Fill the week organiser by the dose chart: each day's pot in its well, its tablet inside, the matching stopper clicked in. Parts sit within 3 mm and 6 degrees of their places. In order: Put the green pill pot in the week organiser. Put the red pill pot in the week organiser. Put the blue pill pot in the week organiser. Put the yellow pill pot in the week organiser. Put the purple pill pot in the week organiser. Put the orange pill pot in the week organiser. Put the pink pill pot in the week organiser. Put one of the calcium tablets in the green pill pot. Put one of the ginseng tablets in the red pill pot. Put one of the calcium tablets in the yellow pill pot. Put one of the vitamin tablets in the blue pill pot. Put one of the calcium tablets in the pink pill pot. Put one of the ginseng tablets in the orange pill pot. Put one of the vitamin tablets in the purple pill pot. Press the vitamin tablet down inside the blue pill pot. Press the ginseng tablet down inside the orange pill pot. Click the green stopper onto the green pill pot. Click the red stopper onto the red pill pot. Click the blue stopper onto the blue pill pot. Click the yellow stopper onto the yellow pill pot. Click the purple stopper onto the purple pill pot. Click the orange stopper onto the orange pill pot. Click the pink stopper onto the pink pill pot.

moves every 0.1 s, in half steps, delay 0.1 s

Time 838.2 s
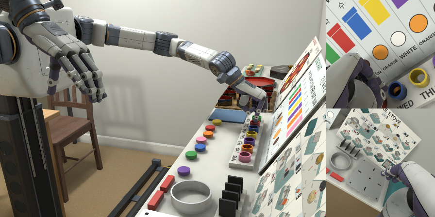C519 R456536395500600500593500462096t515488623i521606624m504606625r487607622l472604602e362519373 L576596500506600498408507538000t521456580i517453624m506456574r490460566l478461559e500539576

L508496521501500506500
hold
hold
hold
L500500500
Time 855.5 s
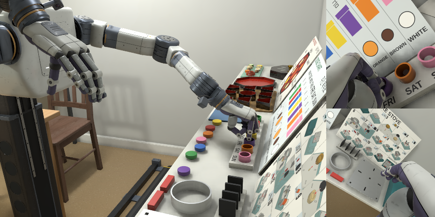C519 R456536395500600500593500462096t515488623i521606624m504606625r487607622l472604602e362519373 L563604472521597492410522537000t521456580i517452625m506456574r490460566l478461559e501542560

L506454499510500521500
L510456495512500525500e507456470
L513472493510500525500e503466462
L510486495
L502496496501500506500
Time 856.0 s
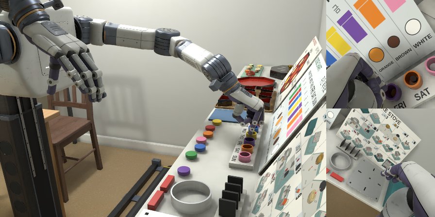C519 R456536395500600500593500462096t515488623i521606624m504606625r487607622l472604602e362518373 L564595471502600499407503538000t521456580i517452625m506456574r490460566l478461559e502534555

L500500500
hold
L498500498500500498500
L490502481497500494500
L481504464495500490500
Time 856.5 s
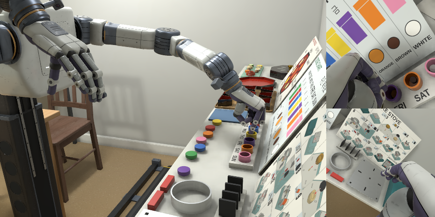C519 R456536395500600500593500462096t515488623i521606624m504606625r487607622l472604602e362518373 L564595471502600499407502538000t521456580i517452625m506456574r490460566l478461559e502534553

L474510450493500483500
L472516447494500481500
L479532460493500483500
L492542481493500485500
L496540496495500490500e494522499
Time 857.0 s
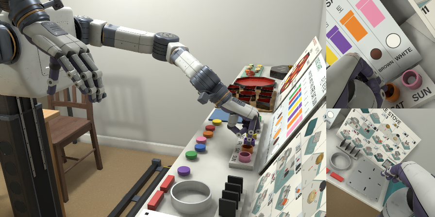C519 R456536395500600500593500462096t515488623i521606624m504606625r487607622l472604602e362518373 L559600459516598494409517537000t521456580i517452625m506456574r490460566l478461559e501538549

L496526502497500492500
L494510503
L489502507
L492498505
L498490504502500502500
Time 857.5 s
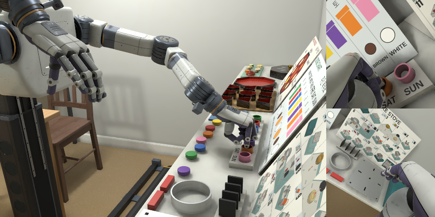C519 R456536395500600500593500462096t515488623i521606624m504606625r487607622l472604602e362518373 L557604460521597492410523537000t521456580i517452625m506456574r490460566l478461559e500542550

L504470500505500512500
L508454499508500523500
L513456493510500527500
L515470491510500523500
L511486493507500515500
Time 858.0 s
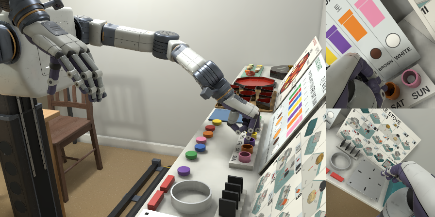C519 R456536395500600500593500462096t515488623i521606624m504606625r487607622l472604602e362518373 L559596459506600497408506537000t521456580i517452625m506456574r490460566l478461559e501536547

hold
L500500500
hold
hold
hold
L489502483499500494500
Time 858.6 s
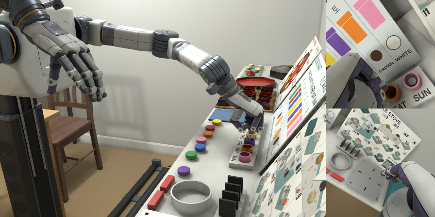C519 R456536395500600500593500462096t515488623i521606624m504606625r487607622l472604602e362518373 L559595459502600499407502538000t521456580i517452625m506456574r490460566l478461559e500534543

L481504464495500490500e495500486
L472510451493502485500e494504475
L474516452494500481500
L481534466494500481500
L491544483493500485500
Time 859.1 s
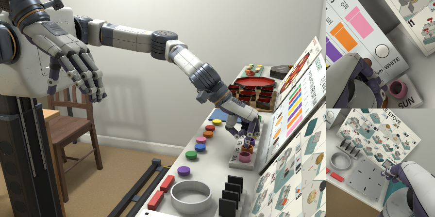C519 R456536395500600500593500462096t515488623i521606624m504606625r487607622l472604602e362518373 L555597450512599495408513538000t521456580i517452625m506456574r490460566l478461559e499536539

L496538496495500490500
L496522500497500494500
L496510500
L494502499
L494498499500500500500
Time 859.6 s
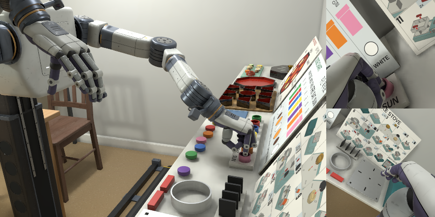C519 R456536395500600500593500462096t515488623i521606624m504606625r487607622l472604602e362518373 L554604448521597492410522537000t521456580i517452625m506456574r490460566l478461559e498541538

L500490502
L504472500505500510500
L506454499510500523500
L510456495510500527500
L512470495510500523500
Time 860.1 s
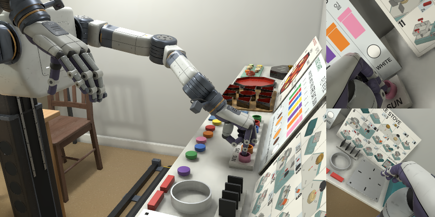C519 R456536395500600500593500462096t515488623i521606624m504606625r487607622l472604602e362518373 L554599448513599495408514537000t521456580i517452625m506456574r490460566l478461559e498538537

L508486497507500515500e494482473
L504496498e497488490
hold
hold
hold
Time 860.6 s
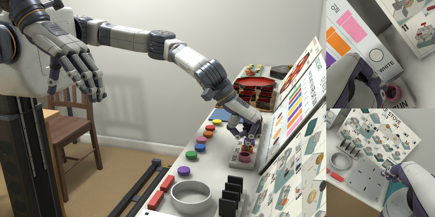C519 R456536395500600500593500462096t515488623i521606624m504606625r487607622l472604602e362518373 L555595447501600500407501538000t521456580i517452625m506456574r490460566l478461559e497534532

hold
L481492506
L458482517
L440472525498500498500
L431470530
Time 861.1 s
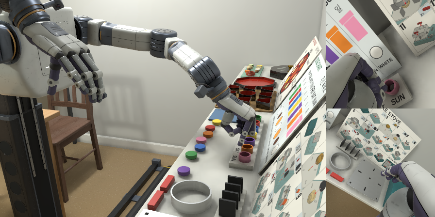C519 R456536395500600500593500462096t515488623i521606624m504606625r487607622l472604602e362518373 L549593449502600499407502538000t521456580i517452625m506456574r490460566l478461559e499533536

L444478523
L465486513500500500500e506488525
L486494505e503490508
Le502492502
L498502500
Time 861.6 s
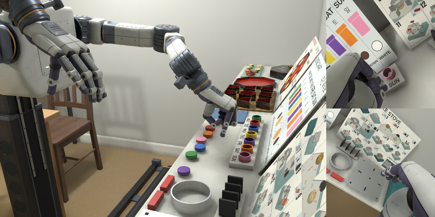C519 R456536395500600500593500462096t515488623i521606624m504606625r487607622l472604602e362518373 L539588453504600498407504538000t521456580i517452625m506456574r490460566l478461559e502530546

hold
hold
Lt500500507i499491502m500500504
Lt498508529i500472505m499498520
Lt495532543i501455503m498477542l501500500
Lt495551535i505453499m500445545
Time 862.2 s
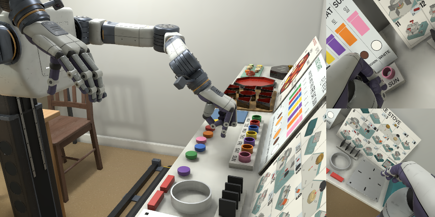C519 R456536395500600500593500462096t515488623i521606624m504606625r487607622l472604602e363519373 L539588453503600499407504538000t521456590i517445627m506457580r490460566l478461559e502530546

Lt496546516i505466495m501447530
Lt498529500i506482496m502463509
Lt499512498i503491498m501483500
Lm500490500
Lm500494500
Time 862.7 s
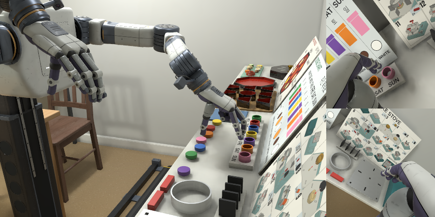C519 R456536395500600500593500462096t515488623i521606624m504606625r487607622l472604602e363519373 L539588453503600499407503538096t515510624i523397625m506400625r490460566l478461559e502530546

Lt500501500
hold
L496502502t500484502i500516502m500512500
L488506505t500488502
L475510510t500486501i500514501m500512500
L463514513502500502500i500510500m500512500
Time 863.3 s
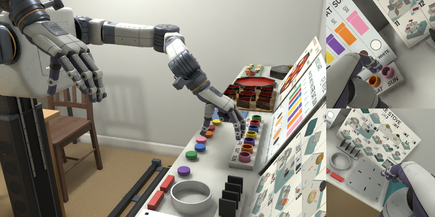C519 R456536395500600500593500462096t515488623i521606624m504606625r487607622l472604602e363519373 L538589454503600499408504538083t515503625i523406626m506403625r490460566l478461559e502530546

L454518516i500509500m500512500
L448520516i500510500m500512500
L446520517500500502500t500499498i500508500m500510500
L446522517502500504500t500493499i500504500m500505500
L452524516t500490500i500503500m500504500e499510510
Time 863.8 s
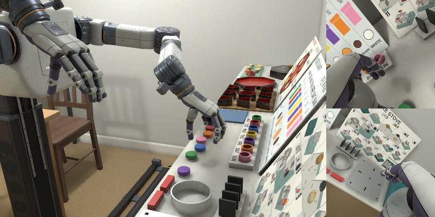C519 R456536395500600500593500462096t515488623i521606624m504606625r487607622l472604602e363519373 L526593458502600499407502538060t515495625i523421626m506420626r490460566l478461559e502533551

L463528513t500489500e499506506
L475530508t500498500i500503499m500503499r500500499
L488530505t500497500i500501500m500501500r500499500
L494520501500500502500t500498500i500502500m500502500r500500499
L498510500t501493499i500503499m500503499r500500497l501499498
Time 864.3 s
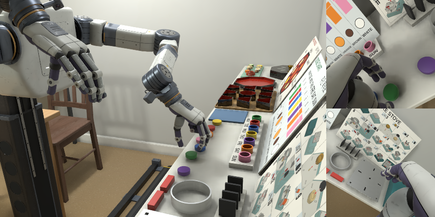C519 R456536395500600500593500462096t515488623i521606624m504606625r487607622l472604602e362519373 L517600461501600500407501538046t515486625i523425625m506424625r490460566l478461559e502536552

Lt500498500i500499500m500499500r500501500l501500500
Lr500500501
hold
L502508500
L502524500
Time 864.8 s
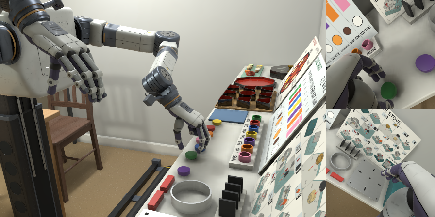C519 R456536395500600500593500462096t515488623i521606624m504606625r487607622l472604602e362519373 L516602461500600500407500538044t515483625i523424626m506424625r490460566l479461559e502537552

L500530500t500495499i500503499m500502499
L500522500t501482496i500509498m500508498r500500498l500499498
L500510500t500492499i500504499m500504499r500500499l500499500
L500504500t502481496i499510499m500509498r500499498l500499498
Lt500507501i500498501m500498501r500500501l500500501
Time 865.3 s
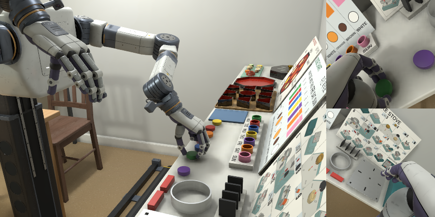C519 R456536395500600500593500462096t515488623i521606624m504606625r487607622l472604602e362519373 L517607461500600500407500538030t515473623i523429624m506428624r490460565l479461558e501540552

Lt500500501i500500501m500500501
Lt501484495i499508498m500508498r500500499l500500499
L500502500t503465487i498517495m500517494r500500497l500500497
Lt504462484i498520494m499519493l501500497
L500496500i498520494m499519493r500500497l501499498
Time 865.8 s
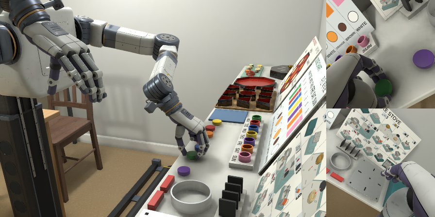C519 R456536395500600500593500462096t515488623i521606624m504606625r487607622l472604602e362519373 L517607461500600500407500538028t515472623i523430625m506429624r490460564l478460557e501540552

L500476500t504464484m499520493r500500497l501499498
L504454502i498520494l500500498
L517446513r500500497l500500498e509466515
L535454531e509466533
L556472549t504463483m500519492r500499497l500499498e508474553
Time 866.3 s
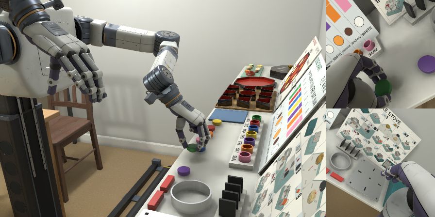C519 R456536395500600500593500462096t515488623i521606624m504606625r487607622l472604602e362519373 L518599462500600500407500538026t515472624i524431625m505430625r490460560l479460554e502536554

L571490564
L580498569
L580500569r499499499l500499499
L578498569e497488554
L578498569
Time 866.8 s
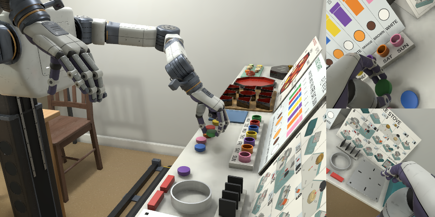C519 R456536395500600500593500462096t515488623i521606624m504606625r487607622l472604602e362519373 L538596479500600500407500538026t515472624i524431625m505430625r490459557l478458552e502531572

L578498569r500498499
L578500571
L580500571
L578500569e496490526
L578500569
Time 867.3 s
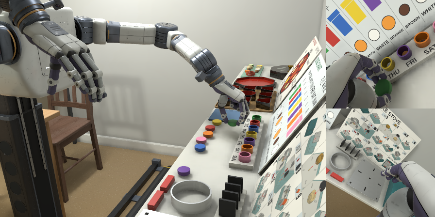C519 R456536395500600500593500462096t515488623i521606624m504606625r487607622l472604602e362519373 L557595496500600500407500538026t515472624i524431625m505430625r490457556l478458551e501531581

L578498569
L577498567
L571498564
L558498551
L541500534
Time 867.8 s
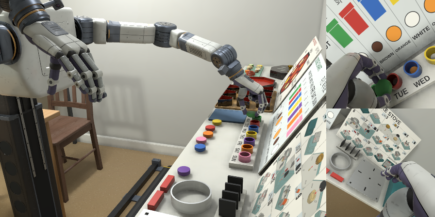C519 R456536395500600500593500462096t515488623i521606624m504606625r487607622l472604602e362519373 L577595514500600500407500538026t515472624i524431625m505430625r490457556l478458551e500530584

L521500516
hold
L500498500
hold
hold
hold
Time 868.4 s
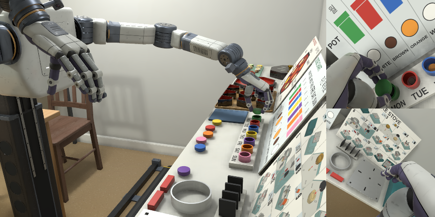C519 R456536395500600500593500462096t515488623i521606624m504606625r487607622l472604602e362519373 L582595519500600500407500538026t515472624i524431625m505430625r490457556l478458551e500531584

L500510502
L498520502
L498522502
L500516500e500500496
L500516500
L500516500
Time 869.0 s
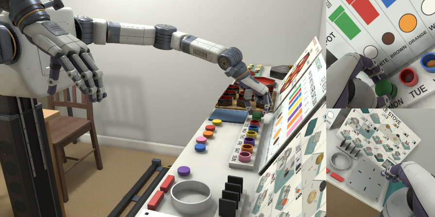C519 R456536395500600500593500462096t515488623i521606624m504606625r487607622l472604602e362518373 L582599519500600500407500538026t515472624i524431625m505430625r490457556l478458551e500532583

L498522500
L500530502
L500536502
L500540502
L500540502
